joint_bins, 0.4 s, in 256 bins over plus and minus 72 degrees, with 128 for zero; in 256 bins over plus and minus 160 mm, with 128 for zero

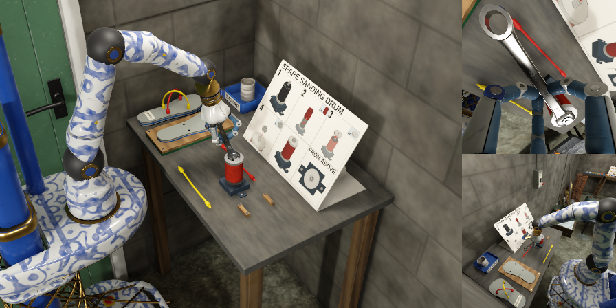R joints 2 13 4 114 -14 45 87, 488 -25 117, 15 -15 -98, 23 -96 18, 9, tips 0 -9 132, 20 11 133, -6 1 133. Torso joints 492. Base. Camera -241 -1244 1248, 41 65 -64, 85 -53 0

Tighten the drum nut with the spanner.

125 134 124 119 127 134 146 0 128 128 128 128 128 128 128 128 128 128 128 128 128
